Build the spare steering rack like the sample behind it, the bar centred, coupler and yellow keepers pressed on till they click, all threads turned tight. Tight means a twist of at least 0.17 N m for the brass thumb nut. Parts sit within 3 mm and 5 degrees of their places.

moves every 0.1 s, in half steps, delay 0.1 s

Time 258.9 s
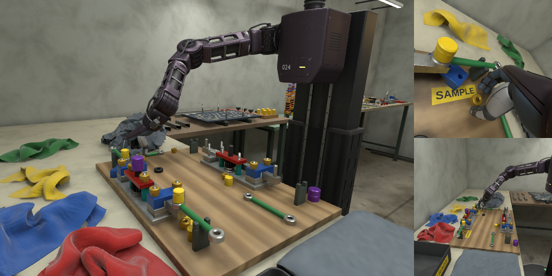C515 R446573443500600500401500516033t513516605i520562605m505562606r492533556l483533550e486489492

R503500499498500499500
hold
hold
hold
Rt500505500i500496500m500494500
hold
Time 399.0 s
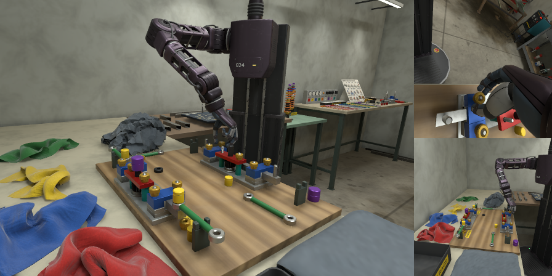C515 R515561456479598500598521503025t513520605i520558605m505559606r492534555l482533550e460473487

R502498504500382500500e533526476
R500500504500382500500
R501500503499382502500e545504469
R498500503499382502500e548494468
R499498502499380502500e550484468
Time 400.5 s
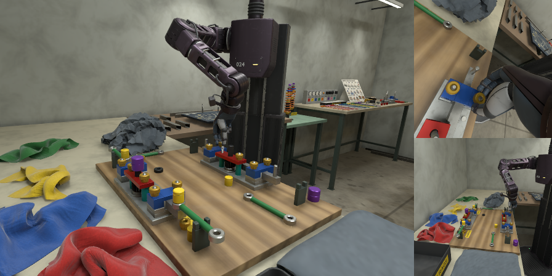C515 R515561457507598480465521591021t513522605i520556605m506556606r492533556l482533550e479475475

R503498502500524500500t500500499i500496500
R503500502500560500500i500496500m500499499
R504500500500598500500t500502499i500499500m500498499e470508514
R507500500500624500500t501509498i500499499m500496498r500500499l500500499
R506498499499628502500t501514497i499497499m499494498r500500498l501500498e445516532
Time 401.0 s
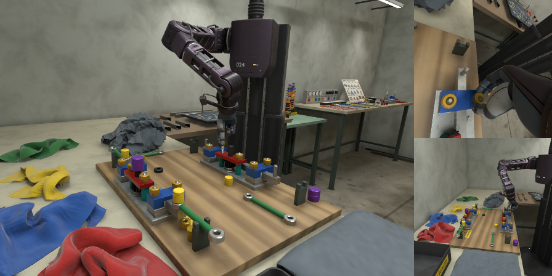C515 R515561457497598479513521597018t512522604i520553605m506553605r492533556l482533550e476477477

R506498499499628502500t502517496i499494498m499491497r500500497
R506500499498628499500i499493498l501500498
R506500499498628499500r500500498l501500498e455484531
R504500498500624500500r500500498
R504498498500608500500r500500498l500500498e485458509
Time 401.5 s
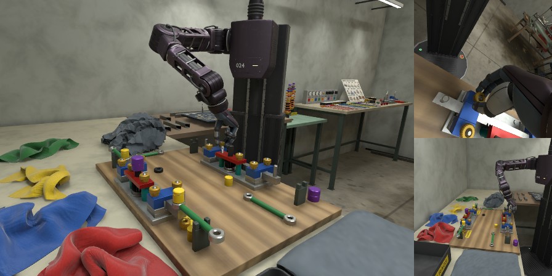C515 R515561456479598492592522533015t513525604i520552605m505552606r492533552l483533547e463478485

R503498499500588500500
R503500499500576500500r500500498l500500498
R503500499500574500500e504468498
R502500501500574500500r500500498l500501498e477516519
R503500499500578500500
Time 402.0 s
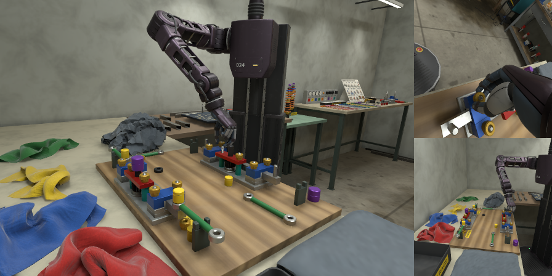C515 R515561456480598509588522459015t512525605i520552605m505552606r492533549l482533544e461469487

R501500498500586500500
R501500498499604502500t503515495r500501499l500501499
R498500499499620502500
R498500499499630502500
R497500501499632502500e520552494
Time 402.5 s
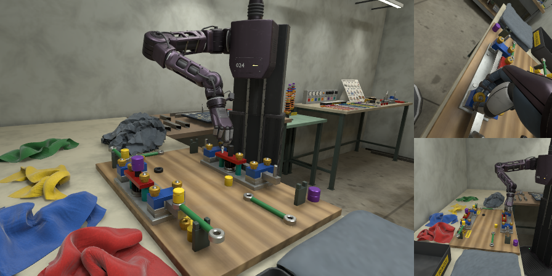C515 R515561456492598520534522409015t512525604i520552605m505552606r492534548l482534543e455483493

R497500501499632502500i498494498r499501499l500501500e543506461
R499500502499616502500e551468444
R499500502501572503500
R500498500501530503500
Rr500501500
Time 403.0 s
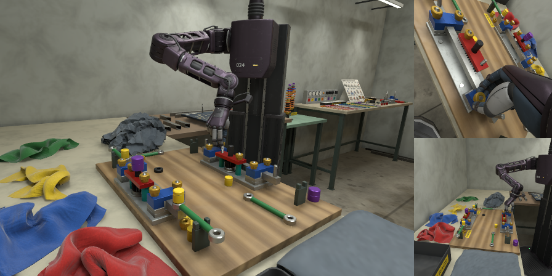C515 R515561456510598518453521414015t513525604i519552605m505552606r491535547l482535543e462485487

hold
R502500501t501513496m500493497
R502500501502496501500t500506499i500497500m500497499e502492497
R502500501500492500500t500499500i500501500m500501500r500499500e504482493
R503498499500462500500t500497500i500503500m500503500e493472500
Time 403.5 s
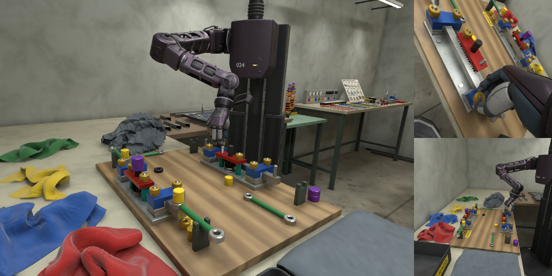C515 R515561456509598519453521414016t513524605i520553605m505552606r491536547l482535543e463485486

R504500500500422500500t500496500i500505500m500505500
R504500500500394500500e478456512
R506500501501384498500t500499500i500502500m500504500r500500501l500499501e476462516
R506498501503382499500l500500502e478474517
R505498503500382500500m500501500r500499505l500498504e481484516
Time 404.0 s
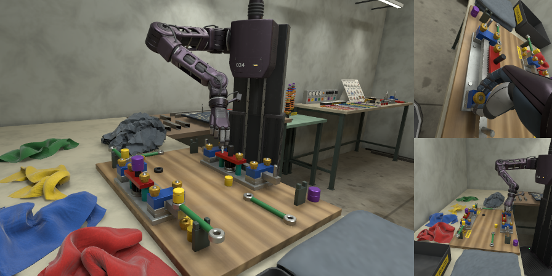C515 R515561456495598521523522405025t513520605i520557605m505558606r491535548l481535543e459476488

R505498503500394500500e502470497
R505500503501406498500i500501500r500500503l500500502
R508500502501418498500r500500502l501500501e554430458
R504498500500426500500m501500500r500500502l501500501e546448467
R503498499497436501500e509498494
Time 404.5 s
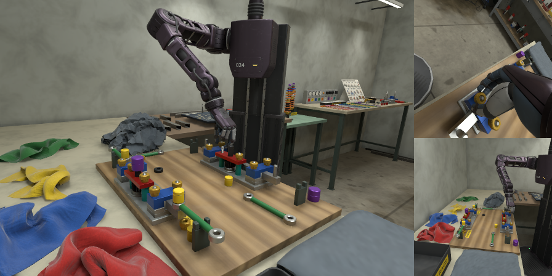C515 R515561456480598510588522457025t513520605i520558605m505558606r492534553l482534547e465464484

R503500502498442499500r500500502l500500501e472546518
R501500506501442498500l500500501
R500500504503428499500l500500501e481566516
R502498504502406501500
R502500504500388500500l500500501
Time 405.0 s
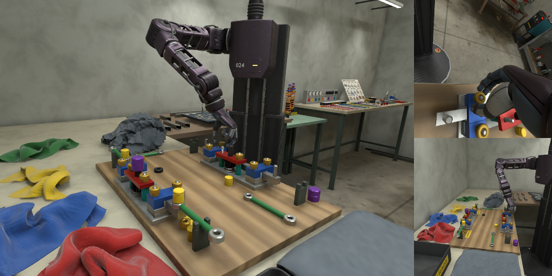C515 R515561456479598500598521504025t513520605i520558605m506558606r492534555l482534549e461474487

R501500506500380500500e532528478
R500500504500382500500
R500498504500382500500e545504469
R501498503500382500500l501499500e548492468
R499500502500382500500e550484468
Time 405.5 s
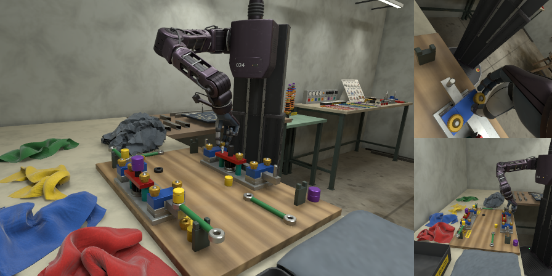C515 R515561457489598482550521584025t513520605i520558605m506558606r492534555l482533550e468481482

R497500501500382500500
R497500501500382500500e546476474
R499498502502410501500e541468478
R502498501502454501500
hold
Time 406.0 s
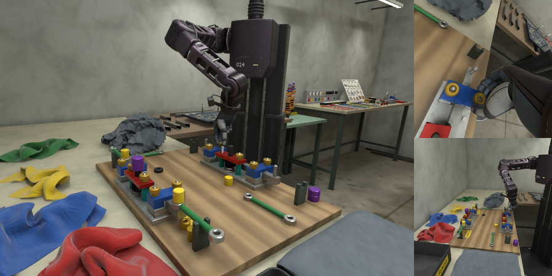C515 R515561457507598481466520592025t513520605i520558605m506558606r492534555l482533550e479476475

hold
hold
R502498501497502501500t499506500i500495500m500494500
R503498499497506501500
R502500501500512500500i500495500m500494500
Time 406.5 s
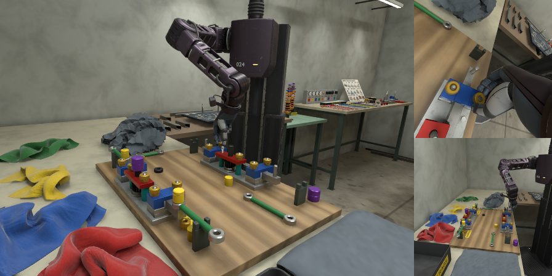C515 R515561457507598481465521591021t513522605i520556605m506555606r492534555l482533550e480475475

R503500502500524500500t500499499i500495500m500498499
R503500502500560500500t501506499i500499500m499497499
R506500501500598500500t501512497i500497499m499495498r500500499l500500499e470508514
R506500499500622500500t502518495i499495498m499493497r500500497l500500498
R506500499498628499500t503517495i499494498m500493497e441518534
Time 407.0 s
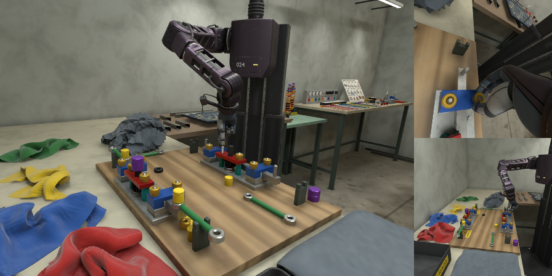C515 R515561457497598480512521597016t512524605i520553605m505552605r492534555l482533549e476477477

R506500499498630499500t503517495i499493498m500492497l501500498
R506500499498628499500t502516495r500500498l501501498e445502537
R506498499500628500500r500500498
R504498498500626500500r500500498l500500498e463470526
R504498498499606497500e480462514
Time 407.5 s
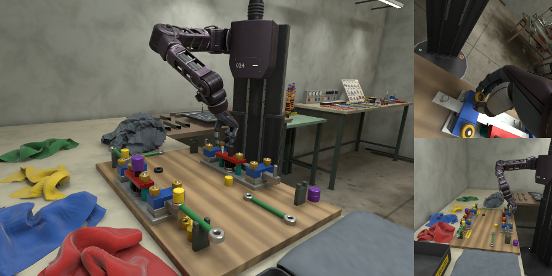C515 R515561456480598493592521533014t512525605i521553605m505552605r492534551l483534546e463478485

R504498498499588497500t503516495r500500498l500500498
R504500498500574500500
R503500499500572500500e512456491
R503500499500570500500m500493497r500501499l500501499e490494508
R503498499501570498500
